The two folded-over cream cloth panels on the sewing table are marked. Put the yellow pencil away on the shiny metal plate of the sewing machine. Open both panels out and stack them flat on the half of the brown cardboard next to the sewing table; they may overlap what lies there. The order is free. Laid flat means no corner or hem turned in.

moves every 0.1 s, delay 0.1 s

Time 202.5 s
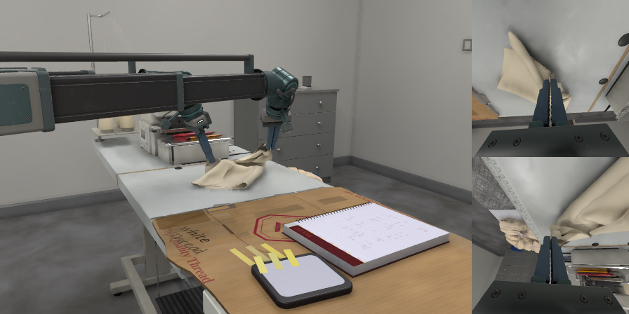C513 R523560548493583556401502484002e511509494 L480566531533593517453500588002e439509505

R500471499e501479498 L500470499500500500500e497479498
R500472499e501479499 L499471499e498479499
R499472499e500479500 L499472499e500479500
R499471499e500479499 L500471499e500479500
R500472500e501479500 L500471499e500479500
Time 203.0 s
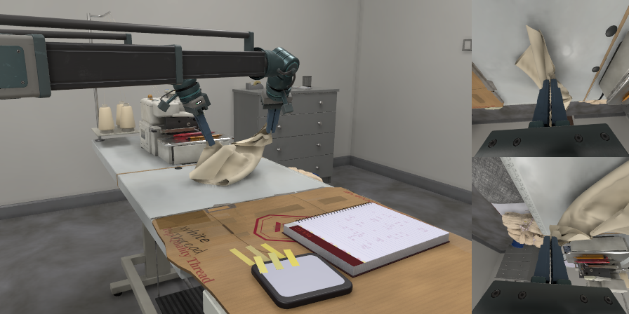C513 R523547548493582557401503484002e510496493 L480553531534592518453500588002e438496504

R500472500e501479500 L499471499e500479500
R499472499e500479500 L499472499e500479500
R499472499e500479499 L499471499e500479500
R499472499e500479499 L500471499e500479500
R499473499e500478500 L500472500e501478501
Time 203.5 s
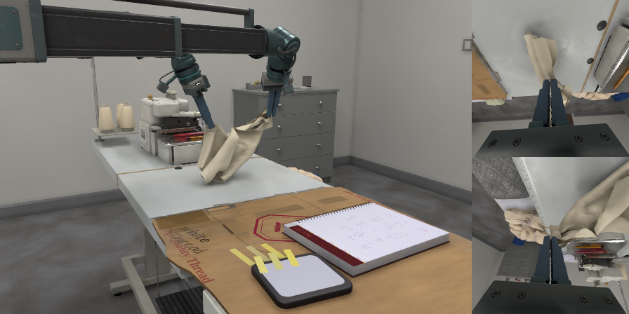C513 R523534548493582557401503484002e511484493 L480541531534592518453500588002e438484504

R500473499e500479500 L500472499e501479501
R500472499e501479500 L499472499e500479500
R499472499e501479499 L499471499e500479500
R499472499e500479499 L499471499e500479500
R499472499e501479500 L499472499e500479500
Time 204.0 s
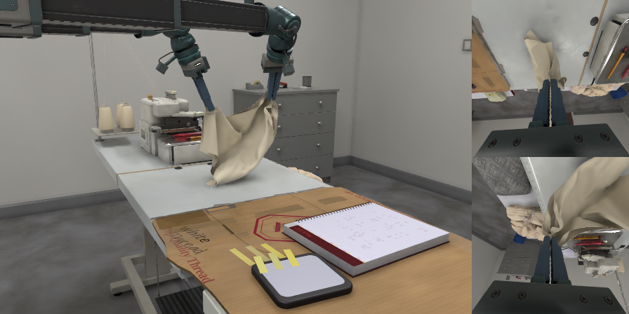C513 R523522548493582557401503484002e510471493 L480528531534592518453500588002e438471504

R500472499e501479500 L500472499e501479500
R500473499e501479500 L500472499e501479500
R500472499e501479500 L499471499e500479500
R499473499e500479500 L499472499e500479500
R499472499e500479500 L499472499e501479500
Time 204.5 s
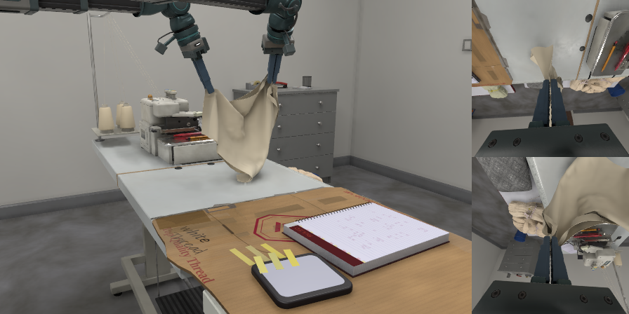C513 R523509548493582557401503484002e511459493 L480516531534592518453500588002e438459504

R499472499e500479500 L500472499e501479500
R499472499e501478500 L500471499e500478500
R499472499e501478500 L499471499e500478500
R499472499e501479500 L499471499e500479500
R500473499e501479500 L499472499e501479500
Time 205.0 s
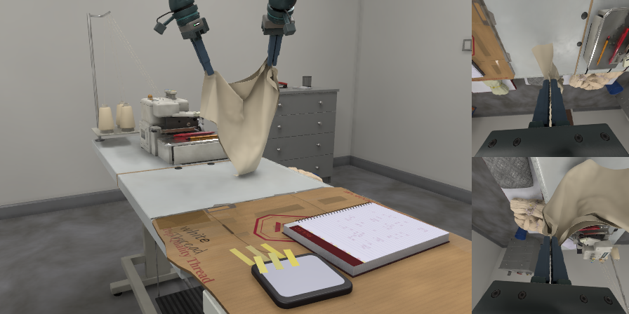C513 R523497548493582557401503484002e510446493 L480503531534592518453500588002e438446504

R500474499e501479501 L499473499e502479501
R499476499e500479502 L500476499e503479502
R499480499e500480503 L500480499e505480502
R499484499e500486502 L499484499e503486501
R499489499e501491501 L499489499e501491501
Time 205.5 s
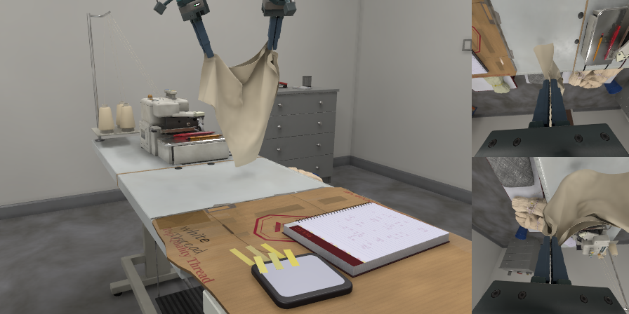C513 R523486548493583556401502484002e510434493 L480492531533593517453500588002e439434504

R499493499e501496501 L499494499e501496501
hold
hold
hold
hold
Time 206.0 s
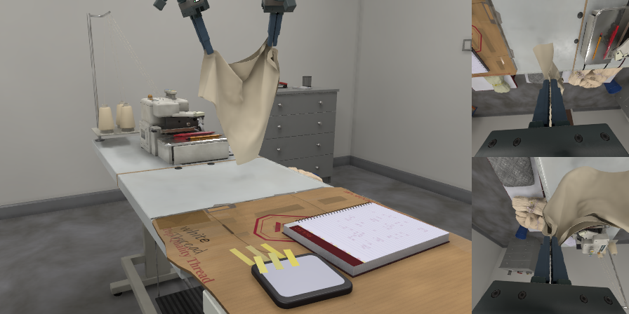C513 R523484548493583556401502484002e510432494 L480490531533593517453500588002e439432504

hold
hold
hold
hold
hold
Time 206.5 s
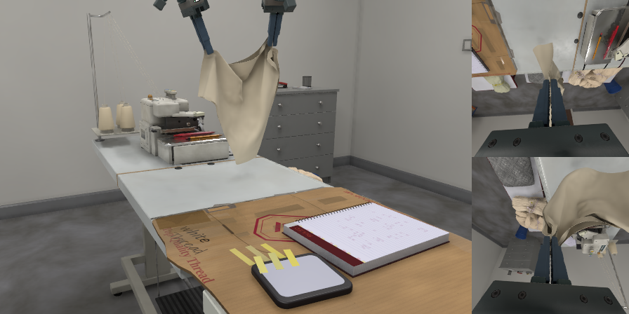C513 R523484548493583556401502484002e510432493 L480490531533593517453500588002e439432504

hold
hold
R500497498
R500497493500499499500 L498498494500501500500
R500498487500499498500 L497498489501502501500
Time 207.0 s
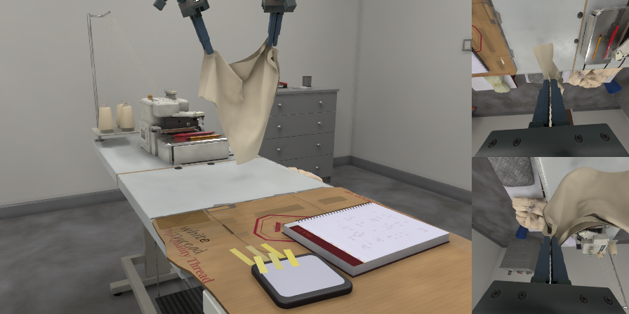C513 R523484547493583556401503484002e510432493 L480490531533593517453500588002e439432504

R501497480500499497500 L495498483501503501500
R502497475500498497500 L493498479501504501500
R503497468500497496500 L492498473502505502500
R503498462500496495500 L491499469502506503500
R503498454500496494500 L489499464502507503500
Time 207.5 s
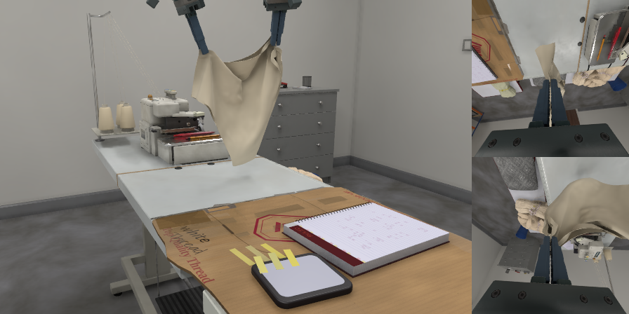C513 R525484534496583556402509480002e509432483 L477491520531593517460497591002e436432496

R503498450500496494500 L488499460502508502500
R503498448500496494500 L488499459503509502500
R502498448500495494500 L489499460503509503500
R502498447500495494500 L490499462503508503500
R502498448499496494500 L490499463502508502500
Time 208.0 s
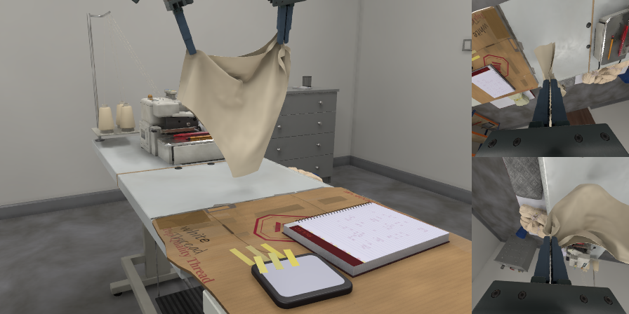C513 R527484507501583556406520472002e507432458 L471491498529594518475490596002e430432478

R501498448499496493500 L490499463502508502500
R500498448499496493500 L491499463503508502500
R500499448499496494500 L492499463503509502500
R500499448499496494500 L492499464503509502500
R499498448499495494500 L493499465503508502500
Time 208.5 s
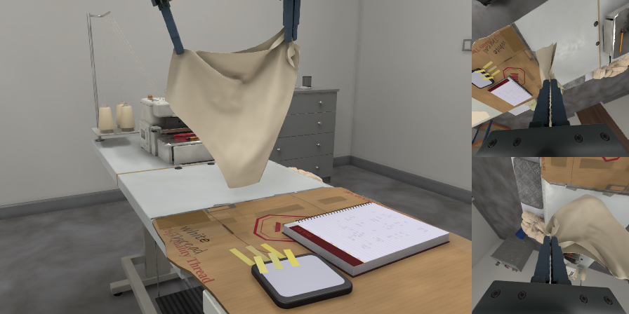C513 R528484478506583555412531464002e502432432 L467491478528594518491484598002e425432461

R498498448499495494500 L494499465503508502500
R497498449499496494500 L495499465503508502500
R496499449499496494500 L495498465503508501500
R496499449499496494500 L495498465503508501500
R496499449498496494500 L496498466503508501500
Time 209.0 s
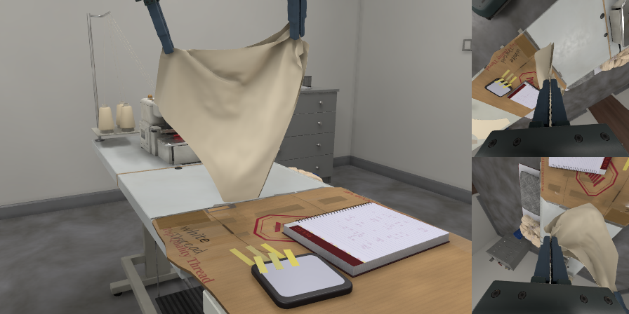C513 R527484449511583555419540457002e497432407 L464491459528594520506478597002e422432444

R495499449498496493500 L496498466503508501500
R495498449498496494500 L496498466503508502500
R494498449498496494500 L496498466503508502500
R494498449498496494500 L497498466503508501500
R494498449498496494500 L497498466503508501500
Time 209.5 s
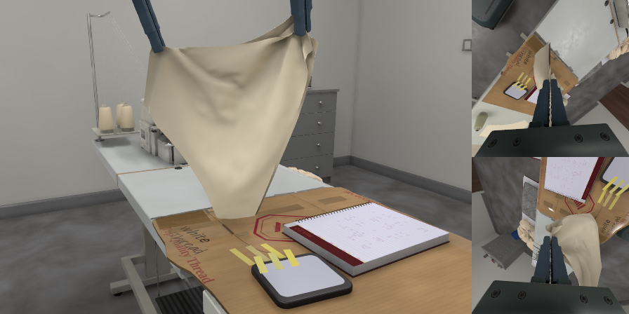C513 R525484421517582554428548450002e490432383 L462490440528593522521471593002e419432429

R494498449498496494500 L498498465503508501500
R493499449498496494500 L498498465503508501500
R492499448497496494500 L498497466503508500500
R493499450497496494500 L499497466503508500500
R493498450497496494500 L499497466503508501500
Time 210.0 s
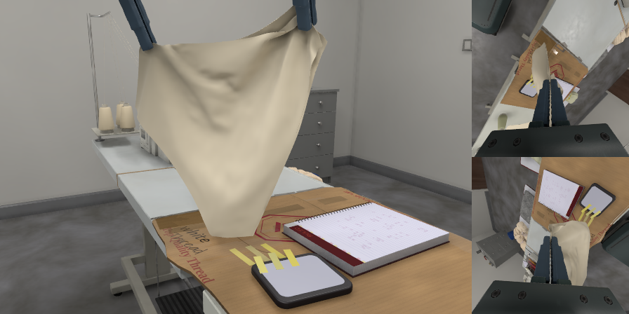C513 R522483392522582553438554443002e483432360 L462490420531592524535466587002e418432413

R493498454498496495500 L499498469503508501500
R493499459498496495500 L499498472503507500500
R493499465498497496500 L500498476502506500500
R493499469498498496500 L500498478502505500500
R495499475498498497500 L500498482502504500500
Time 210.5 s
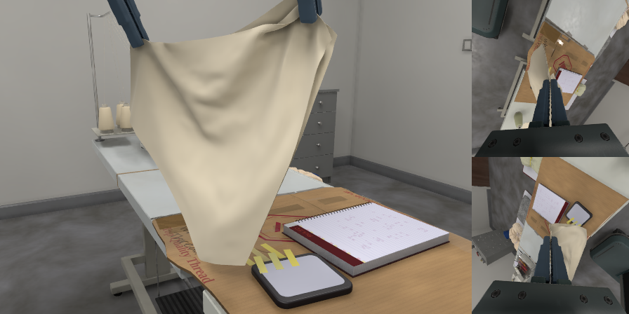C513 R519483368526582552447557437002e477432341 L462489404533591525547462580002e418432400

R496499480498498498500 L499498485502504500500
R497499485499499498500 L499498490
R497498489499499498500 L499499493500502500500
R497498495 L499499497500501500500
hold
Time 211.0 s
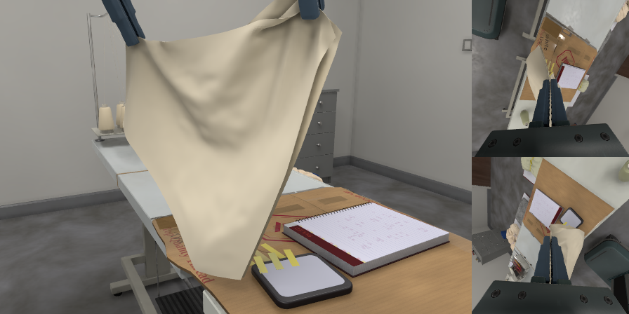C513 R517483359528582550451557434002e475432333 L462489397534591525551460576002e418432393

hold
hold
hold
hold
hold
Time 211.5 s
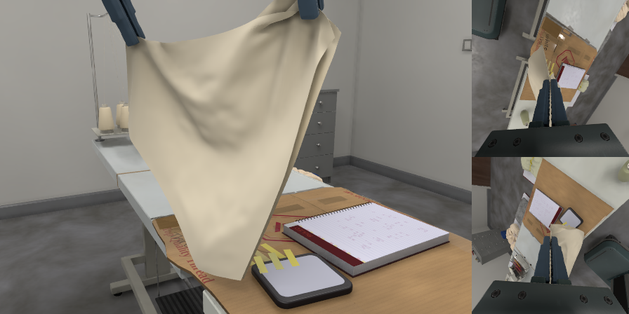C513 R517483359528582550451557434002e474432333 L462489397534591525551460576002e418432393

R498498501
hold
hold
R499498501500500500500
hold
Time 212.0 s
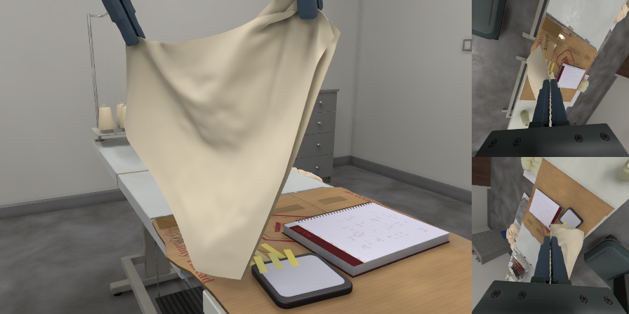C513 R517483359528582550451557434002e474432333 L462489397534591525551460576002e418432393

hold
hold
hold
hold
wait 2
R499501501 L499501500
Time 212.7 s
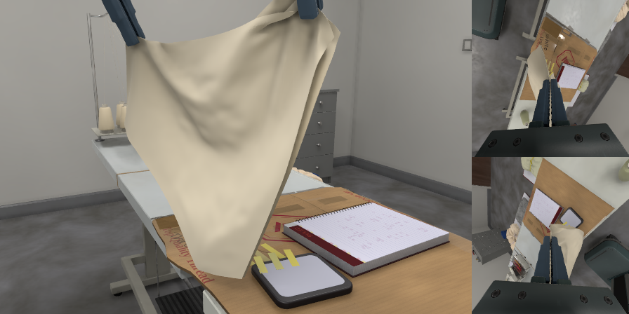C513 R517483359528582551451558434002e474432333 L462489397534591525551460576002e418432393

R499507501e500509500 L499507500e500509499
R499515500e500516500 L499516501e500516500
R499522500e501521501 L499522501e501521501
R499525501e501522502 L499525501e502522501
R499524501e501522502 L499525501e502522501
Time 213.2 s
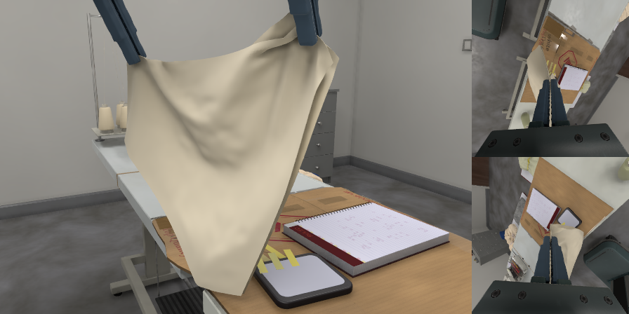C513 R517491359528582550451557434002e474438333 L463496397534591525551460576002e418438393

R499520501e500522499 L499521501e500522499
R498513500e499516498 L499514500e498516498
R498504500
hold
hold
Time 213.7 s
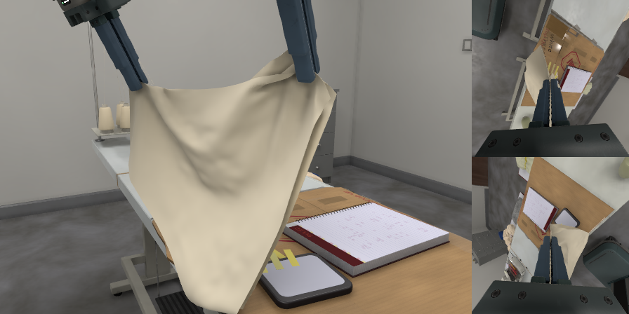C513 R517499359528582551451557434002e474448333 L463504397534591525550460576002e418448393

hold
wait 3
R502499505 L501500505500500501500
R506500509499500500500 L504500510500500502500
R509501513498500501500 L508501514499500502500
R511501516 L511502517499500503500
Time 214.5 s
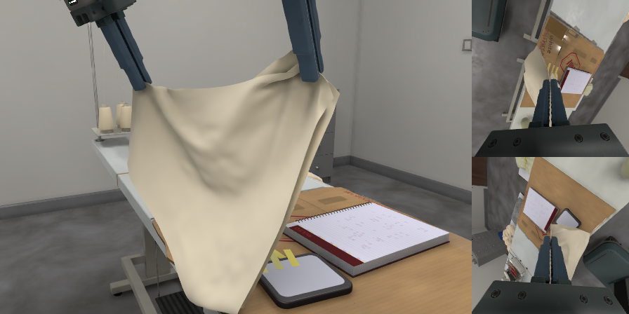C513 R519499361528582550451556434002e476447335 L464505400532591525551461576002e420447394

R514501519498500501500 L513503520499500504500
R516502521497500501500 L514503522499500505500
R515502521 L513502522499500505500
R513501519498500500500 L512501520500500504500
R511500515498500500500 L509501517500499503500
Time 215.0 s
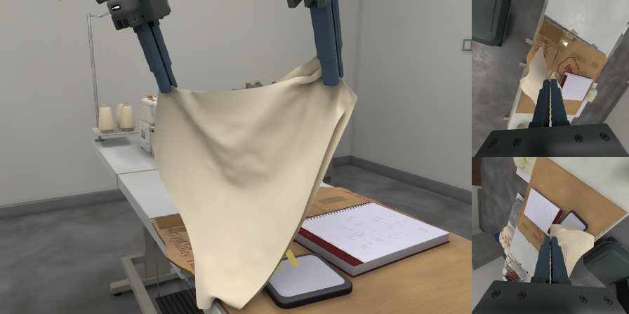C513 R527501372526585546449553432002e485447344 L472507411524594523554467577002e431447403

R509500513499500501500 L508500514499499503500
R506500510499500501500 L506500510499500502500
R503500507499500500500 L503499508
R501499503 L500499504500500501500
L499499501
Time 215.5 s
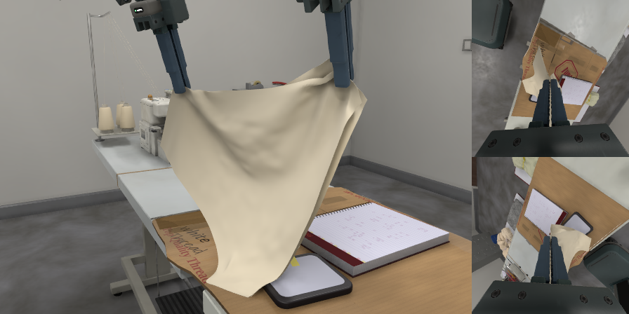C513 R532502378525586544449550430002e490447351 L476507417520595522555470578002e438447409

hold
hold
hold
hold
L498498502
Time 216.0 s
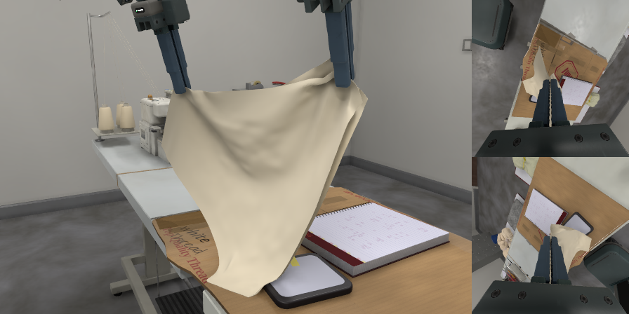C513 R532502378525586544449550430002e490447351 L476507417520596522555471578002e439447409

hold
hold
hold
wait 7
R498500500 L498500500
R498505500e500506500 L498505500e499506500
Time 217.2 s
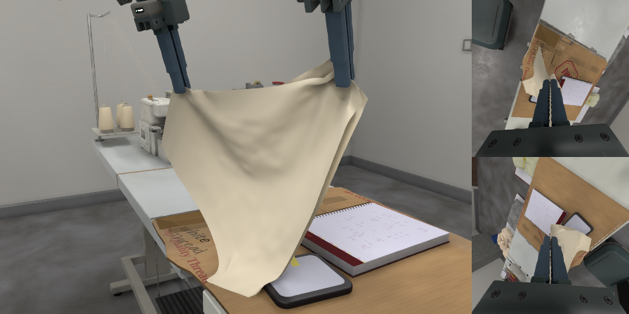C513 R532502377525586544449550430002e490447351 L476507418520596522555471578002e438447409

R499513500e500514500 L499513500e500514500
R499520501e501520501 L499520500e500520501
R499525501e502522503 L499525501e501522502
R499527500e502522503 L499527501e502522503
R499526500e502521502 L499527500e501521502
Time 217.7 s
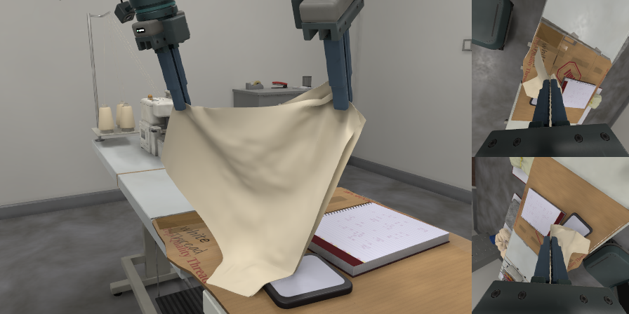C513 R532510377525587543449550430002e490456351 L476516418519596522555471578002e439456409

R498524501e501521501 L498525500e500521500
R498523501e500521500 L498524500e499521500
R499519500e499521498 L499520500e498521499
R499512500e499515497 L499513500e498515498
hold
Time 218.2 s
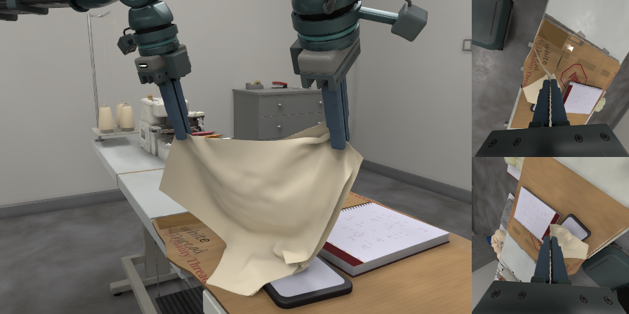C513 R532523378525587543449550430002e490468351 L476528418519596522555471578002e438468409

hold
hold
R499498500 L499498501
hold
hold
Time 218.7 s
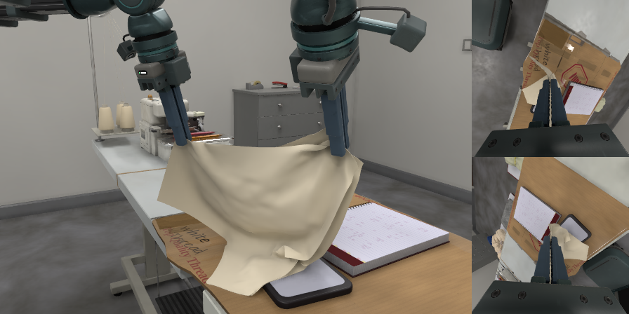C513 R532524378525586544449550430002e490469351 L476529417520596522555471578002e438469409

hold
hold
hold
R503499505 L503498505
R507499511499500500500 L507498511
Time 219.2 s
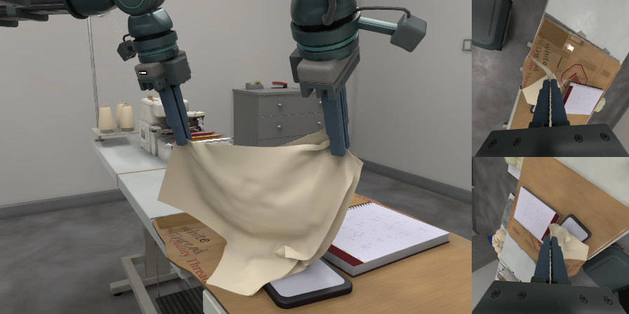C513 R532524377525586544449550430002e490469351 L476529418520596522555471578002e438469409

R513499518 L512499518
R516499522 L515499523
R518499524499500501500 L517499525499501500500
R518499525 L517499525
R516499522 L515499522500500500500
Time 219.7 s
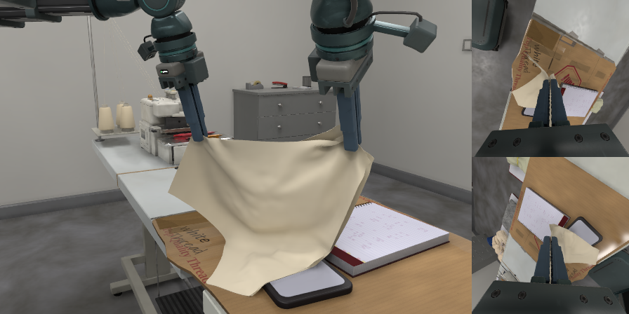C513 R539524387524587543448549430002e498469359 L483529428519596521555472578002e445469418

R513499518 L512499518
R509498513 L508499514500500500500
R506498509 L505499510
R502498505 L502498505
hold
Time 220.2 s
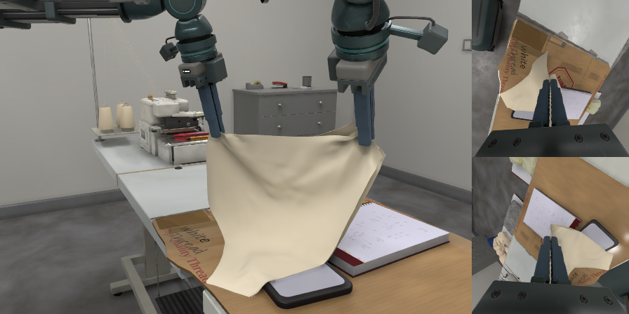C513 R546524396524587543448549430002e506469367 L490530437519596521556472578002e452469425

hold
hold
hold
hold
hold
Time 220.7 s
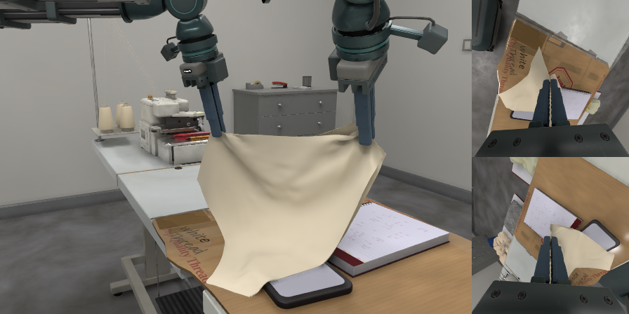C513 R547524397524587543448549430002e506469367 L490530437519596521555472578002e452469425

hold
hold
hold
hold
hold
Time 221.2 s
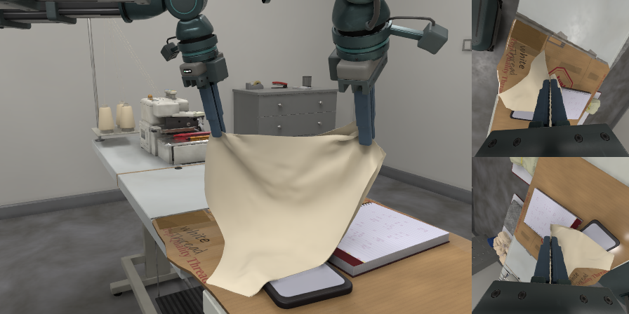C513 R547524397524587543448549430002e506469367 L490530437519596521555472578002e452469425

hold
hold
hold
R499502500e501503501 L499502501e501503501
R499509500e501510501 L499509501e501510501
R499517500e501517501 L499517500e501517501
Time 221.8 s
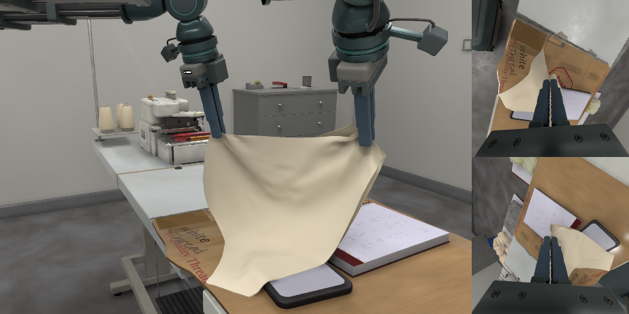C513 R547526396524587542448549430002e506470367 L490531437519596521556472578002e452470425

R499523500e502521502 L499523500e501521501
R499526500e503522504 L499527500e502522502
R499526501e502521503 L498526500e502521502
R499525500e502521502 L498526500e501521501
R498525500501500499500e501521501 L498526500e501521501
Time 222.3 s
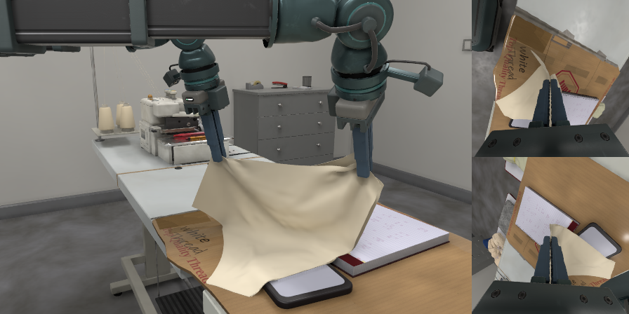C513 R547538397523588541448547429002e507481368 L490543437518596520556473579002e453481426

R499521500e500521499 L499522500e500521500
R499513500e499518497 L499515500e498518498
R499504500
L499499500
hold
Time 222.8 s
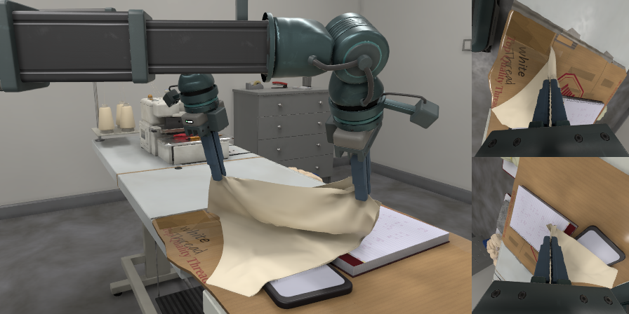C513 R547546397524587542448548430002e506491367 L490551437519596521556472578002e452491425

hold
hold
hold
hold
hold
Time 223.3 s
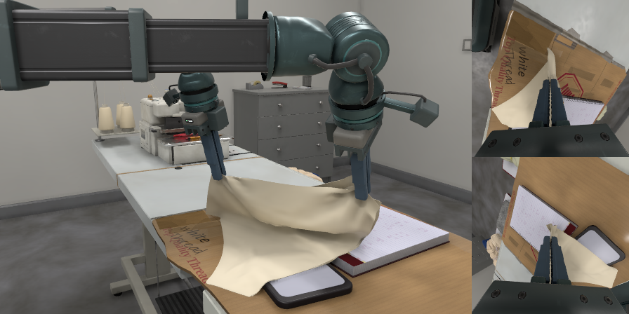C513 R547546397524588542448548429002e506491367 L490551437519596521556472578002e452491425

hold
R503498505 L503499505
R508499511 L507499512
R513499518 L512500518499500500500
R516499522 L515500523
R517499524500499500500 L517499525
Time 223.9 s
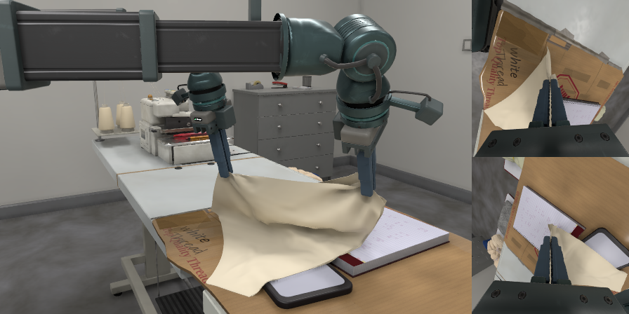C513 R551546402524588542448548429002e510491371 L494551443519596520555473579002e456491429

R518498525 L516499526500500501500
R516498522500500500500 L514499523
R513498518 L512498519
R509498513 L508498514
R506498509 L505498509
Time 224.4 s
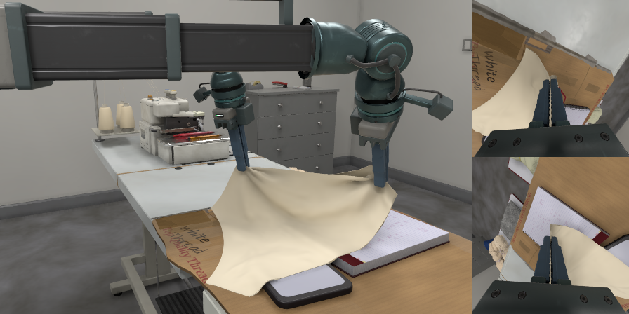C513 R560546414523588542448547429002e520491382 L502552455518596519556474579002e465491440

R502498505 L503498504
L500498501499500500500
R499498500
hold
L499498501
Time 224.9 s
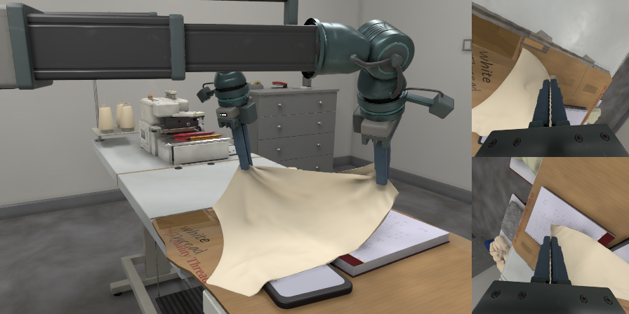C513 R562546416523588542448547429002e522491384 L504552457518597519556474579002e467491443

hold
L499498500
R500498499
hold
hold
hold
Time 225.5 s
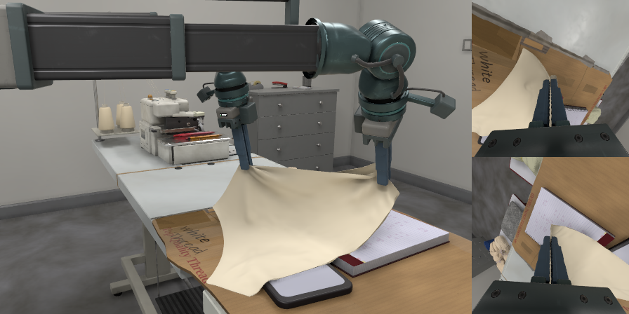C513 R562546416523588542448547429002e522491384 L504552457518597519556474579002e467491443

hold
R499500500 L499499500
R499505500e500506501 L499505500e501506500
R499513500e500514501 L499513500e501514500
R499520500e501520502 L499520500e502520501
R499525500e502522504 L499525500e503522502
R499526500e503522504 L499526501e503522502
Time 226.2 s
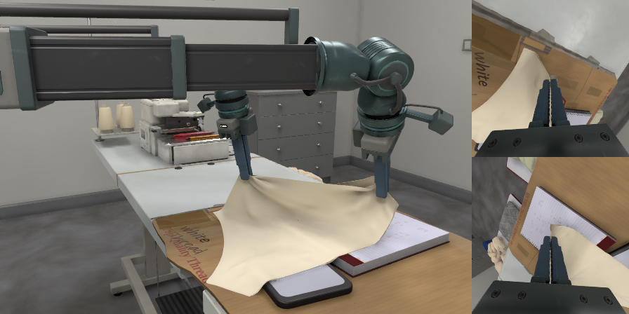C513 R562553416523588541448547429002e522497384 L504559457518597518556475579002e467497443

R499526501e502521503 L499526501e502521502
R499524500501500499500e501521502 L499525500e501521500
R499521500e500521499 L499522500e500521499
R499513500e499517497 L499514500e499517498
hold
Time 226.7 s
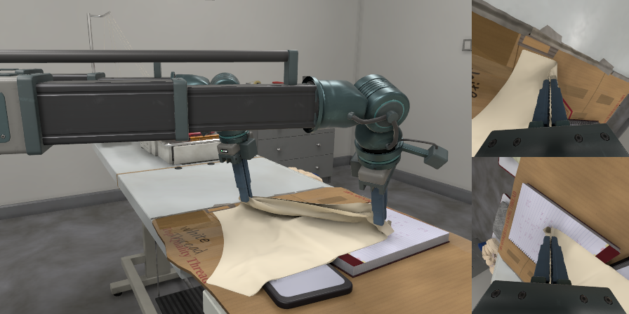C513 R562566416523588541448546429002e522509385 L504571457517597518556475579002e467509443

L499498500
hold
hold
hold
R500499502498501498500 L500499501499501499500
R502499503497503496500 L502499503498502498500
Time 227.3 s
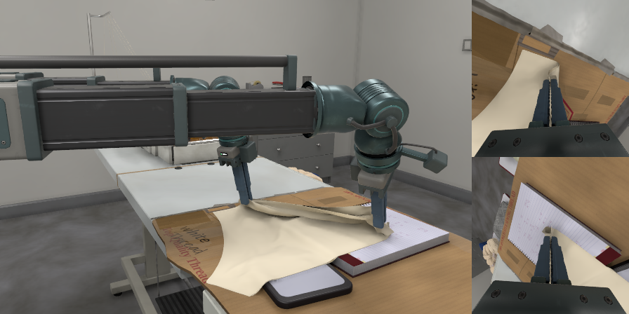C513 R562566416524588541448547429002e522511384 L504572457518597518556475579002e467511443

R503498506495505493500 L503498506497504497500
R505498508493507492500 L505498507496505496500
R506497509490510491500 L506498508495506496500
R508497510489511491500 L507498510494507497500
R509496512489511492500 L508498511493507497500
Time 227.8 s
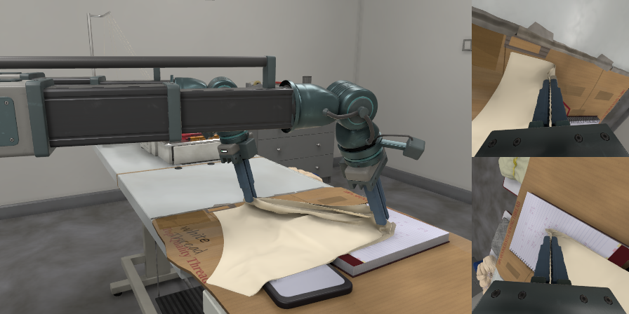C513 R565567420540588525444545430002e516511395 L507572461525596509561477576002e466511450

R510496513489512494500 L509498512493508498500
R509497513488512497500 L509498512494508500500
R509498513487511499500 L509499512494508502500
R508499511487511501500 L508499511493507503500
R507499510487510503500 L507498509493506503500
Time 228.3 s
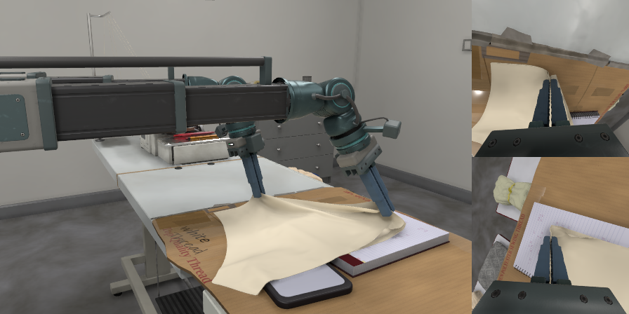C513 R570566427548587495433533434002e516511417 L512572467525596493572486568002e471511464

R506498509487509504500 L505498508494505503500
R505497507488508505500 L504498506495505503500
R503496506490507505500 L504497505495504502500
R503496504491506504500 L503497504496503502500
R502496503494504503500 L501498503497503502500
